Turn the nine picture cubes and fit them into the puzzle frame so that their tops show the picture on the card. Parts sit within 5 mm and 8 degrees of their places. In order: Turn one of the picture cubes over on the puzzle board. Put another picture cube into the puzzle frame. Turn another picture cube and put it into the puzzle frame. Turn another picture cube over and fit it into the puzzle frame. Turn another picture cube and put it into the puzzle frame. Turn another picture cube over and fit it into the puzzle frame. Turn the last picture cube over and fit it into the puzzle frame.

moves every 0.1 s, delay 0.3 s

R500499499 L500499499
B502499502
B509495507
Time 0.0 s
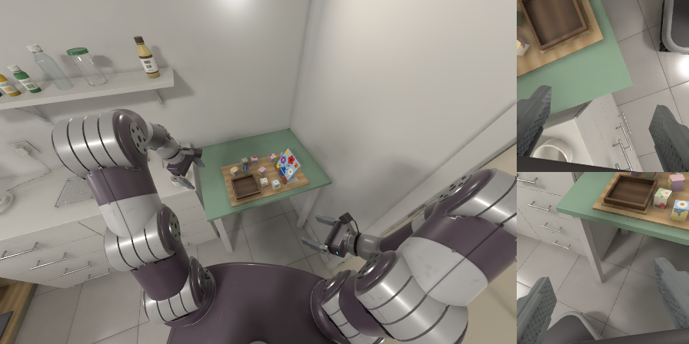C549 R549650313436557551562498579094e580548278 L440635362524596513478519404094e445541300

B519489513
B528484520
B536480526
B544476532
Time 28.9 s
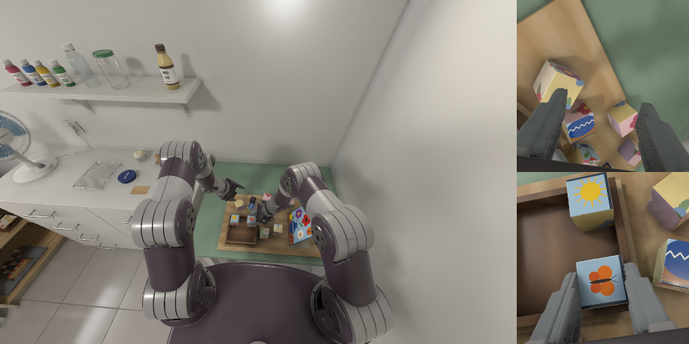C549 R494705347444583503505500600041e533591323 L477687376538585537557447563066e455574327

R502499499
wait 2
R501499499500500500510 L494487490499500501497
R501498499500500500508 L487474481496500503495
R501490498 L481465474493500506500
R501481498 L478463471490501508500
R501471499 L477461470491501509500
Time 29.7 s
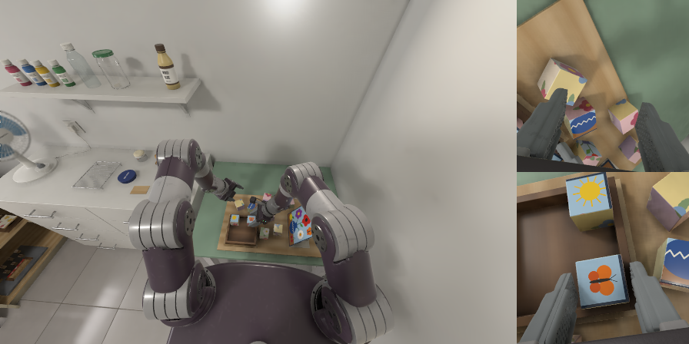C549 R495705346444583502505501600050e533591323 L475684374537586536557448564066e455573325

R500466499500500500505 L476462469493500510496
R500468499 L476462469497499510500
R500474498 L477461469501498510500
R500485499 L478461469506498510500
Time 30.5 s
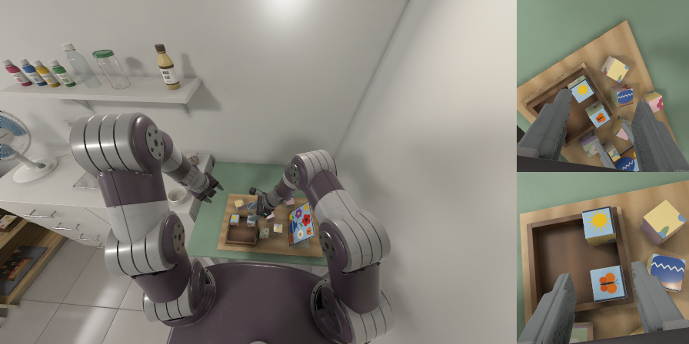C549 R495687347444583503505500600054e535575318 L456652351514594532565467568058e453540298

L485475479505499504500
L491487488
R501500500 L496497496500500501500
hold
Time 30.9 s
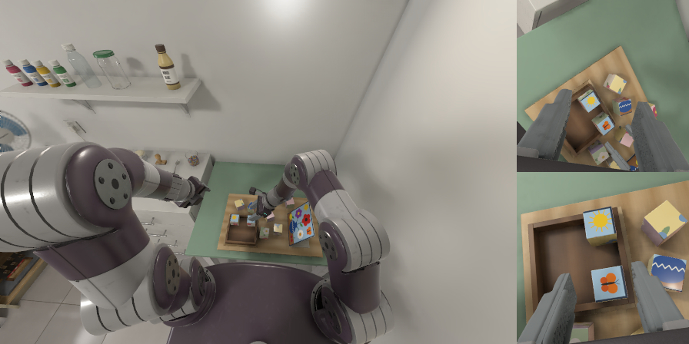C549 R495687347444583502505501600054e535575319 L447637341504588547567462564058e456533273

hold
L501499498
R500499498501499499500
R501500496501496499500
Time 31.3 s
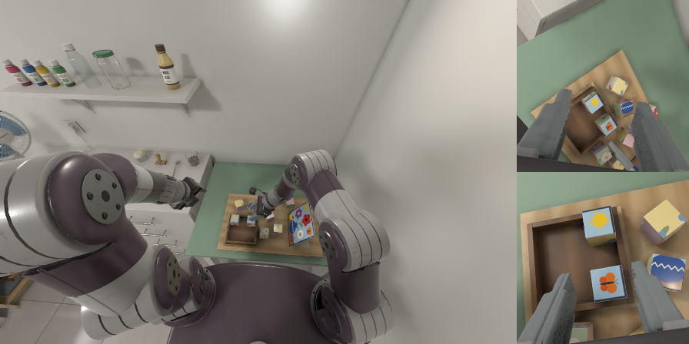C549 R495688347444583502505501600054e535576318 L446635339503588548568463564058e458532267

R502501493501493498500
R503503490501490497500
R503504487502486496500
R505505484503481496500
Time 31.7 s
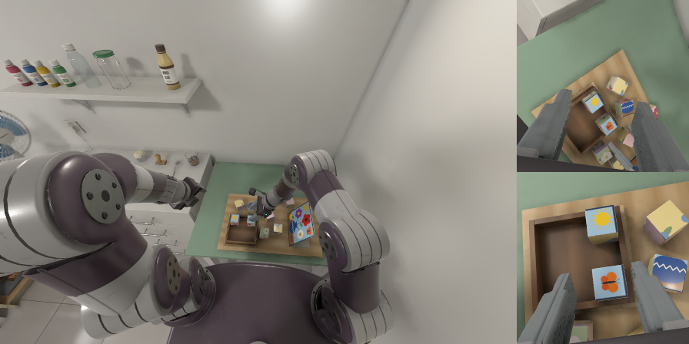C549 R495688346445584501502500600054e535575319 L446635339503588548567463564058e458532268

R507505482503478495500
R510506481504475494500
R513508480504471493500
R516508480504467492500e492499504
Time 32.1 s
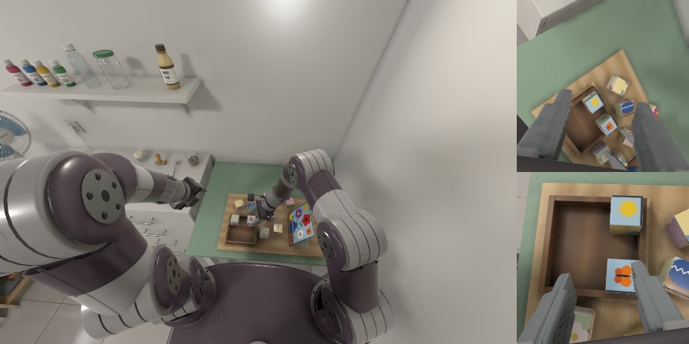C549 R497690341450587492478497598054e534576319 L446635339503588548567463564058e458532268

R520508482505465492500e491499505 Le501501499
R523508485506462492500
R526508488506459491500
R528506493506456491500
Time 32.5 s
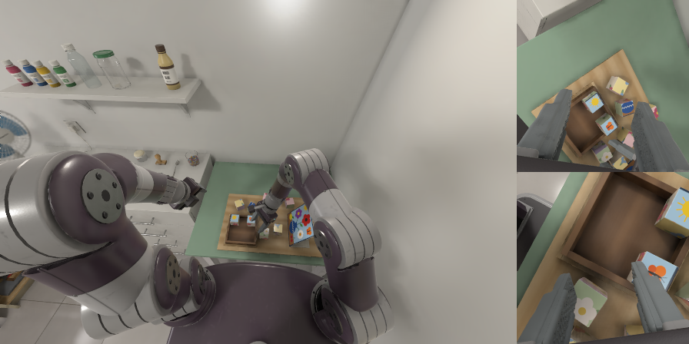C549 R503693333466592479439495579054e531576320 L446635339503588548568463564058e458532268

R529505498505454491500
R529504505505452491500
R529503512506451490500
R525502518506449490500e488502500
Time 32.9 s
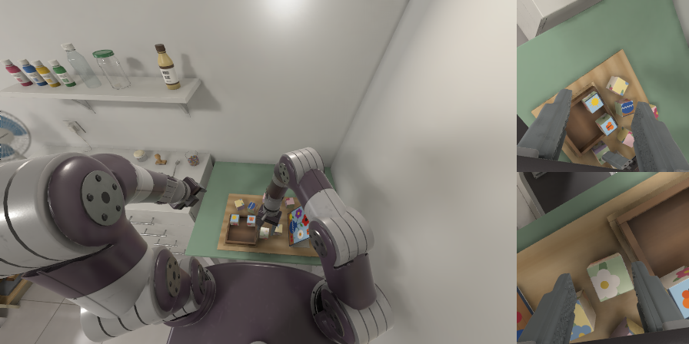C549 R514696329491596474404499529054e528576320 L446635339503588548568463564058e458532267

R521500524506448491500e487501501
R516498529505447491500e489501500
R509497533505446490500e488501499 Le501503497
R501495535505446490500e488502498
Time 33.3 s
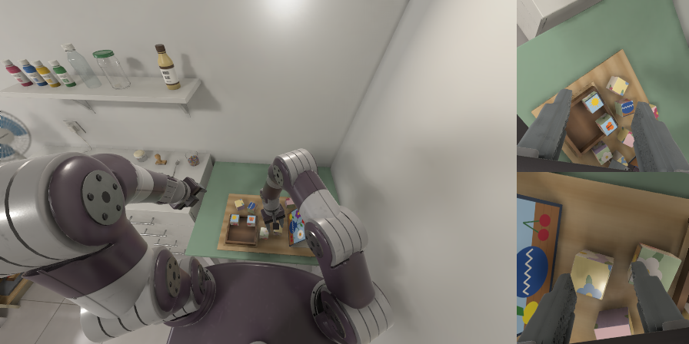C549 R525698336519597485410511458054e525577320 L446635339503588548567463564058e458532268

R494495535504446490500e489502497
R487494536504447490500e490502497
R480494534504448490500e490502497
R474493530504449491500e490501497
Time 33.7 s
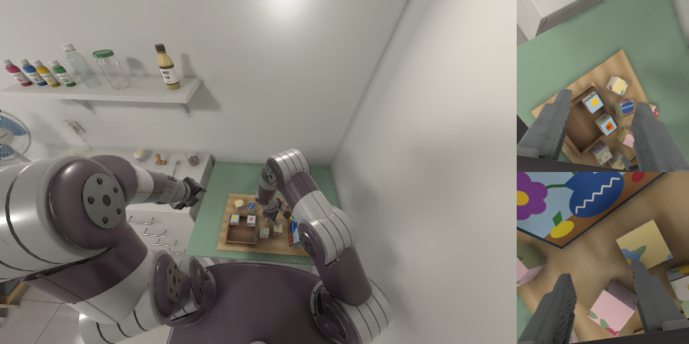C549 R527696350532594511467522408054e520577320 L446635339503588548567463564058e458532267

R469494526504450491500e490501498 Le500500501
R466494521504452491500e491502497
R464495515503455491500e491502497 Le500502499
R463496510503457491500
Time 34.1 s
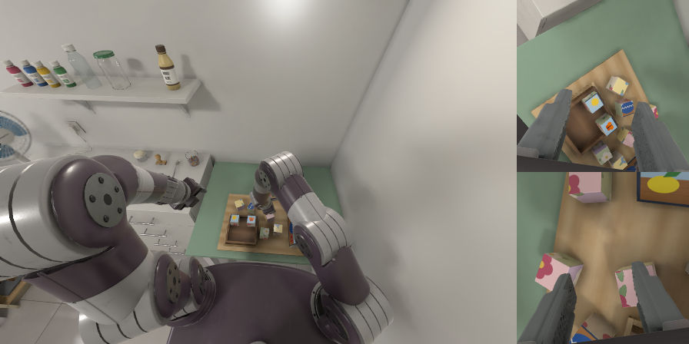C549 R518695363525589538542525413054e516579319 L446636339503588547567463564058e458533267

R464497507504459491500
R465497503504462492500
R468497499503465493500
R470498496503468494500
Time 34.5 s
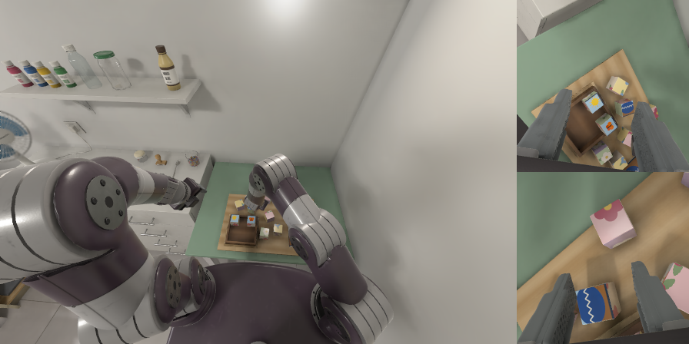C549 R503694369507585552589518457054e513580318 L446636339503588548567463564058e458533267

R474499494502471494500
R477499493502475495500
R481499493502479496500
R485500493502483497500
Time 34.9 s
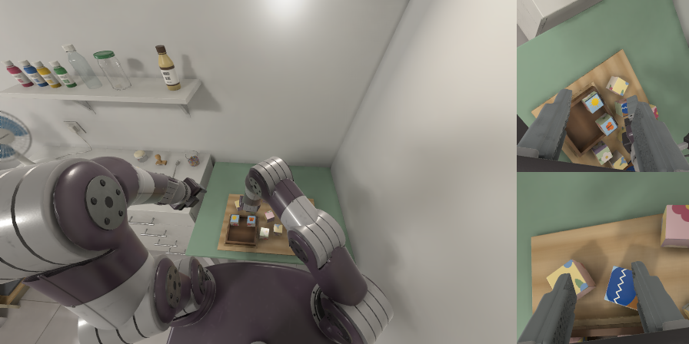C549 R490694369490583554599508506054e510581316 L446636339503588548567463564058e458533267

R489499494501486497500
R492499496501490498500
R496499497501494499500
hold
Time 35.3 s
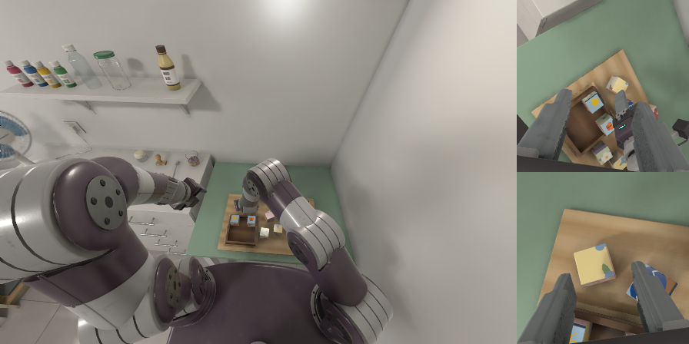C549 R482694366480583552594501534054e509581315 L446636339503588548567463564058e458533267

hold
hold
R500510502500499500500
R498521506499498500500
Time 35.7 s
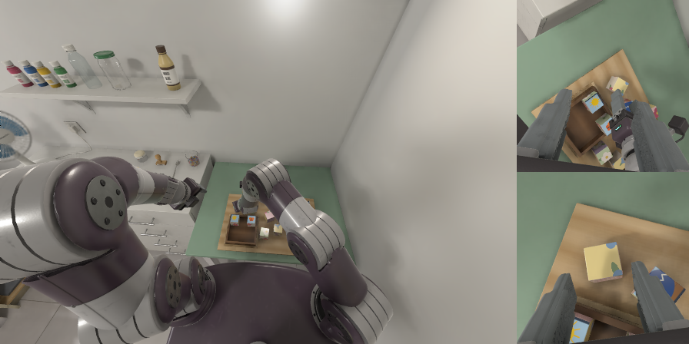C549 R481694365477583551591500541054e509581315 L446636339503588548567463564058e458533267

R497526509
R496524511
R496519510
R497514507
R499507504501500500500
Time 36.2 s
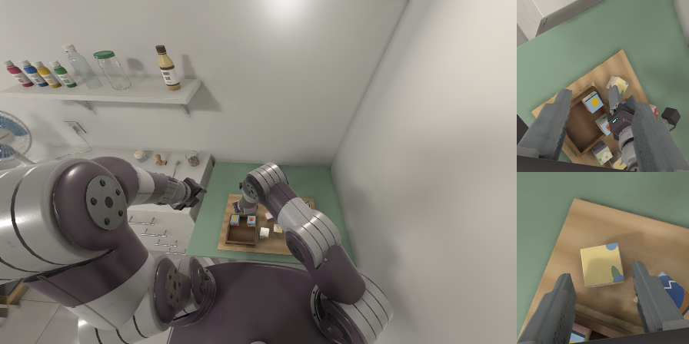C549 R480702368477584550590500543054e508588318 L446636339503588548567463564058e458533267

hold
hold
R501499499500500500460
R501499499500500500460
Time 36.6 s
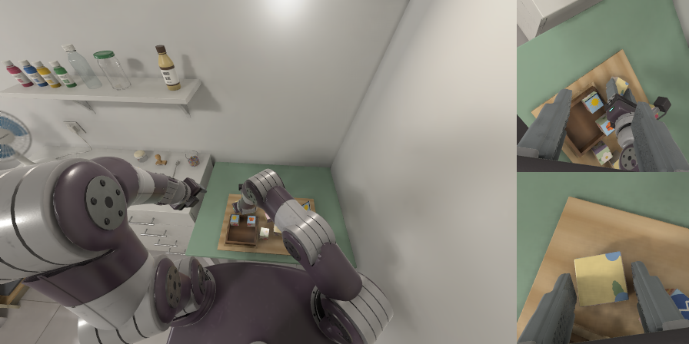C549 R478708371477584550590500543054e507596319 L446636339503588548567463564058e458533267

R501499499500500500460
R500499499500500500490
R500499499500500500490
R500499499500500500490
